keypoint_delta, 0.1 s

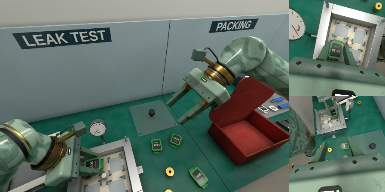R 91 252 242, -68 70 -21, -29 0 96, 60. L -155 396 159, 44 88 19, 32 4 -95, 39. Base. Camera 475, 0 63 78, 100 0 0

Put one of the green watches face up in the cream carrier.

R500500500 L508505494484507521491502500 B500500500
